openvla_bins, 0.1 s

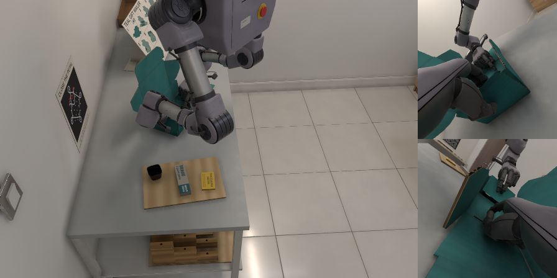R -96 -158 1715, -18 90 41, -43 30 -85, 0, tips 33 79 93, 26 110 122, 5 40 64, -11 38 59, -27 37 54. L -187 -75 1531, -11 42 90, -42 80 -43, 33, tips 15 -26 124, 23 -74 125, 5 -73 124, -11 -41 63, -27 -38 57. Base. Camera 1110, -2 -69 -72

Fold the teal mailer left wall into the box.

128 128 128 128 128 128 0 128 128 128 128 128 128 128 128 128 128 128 128 128 128 128 128 129 129 133 115 134 73 128 128 128 129 129 129 128 128 128 128 128 128 128 128 128 128 128 128
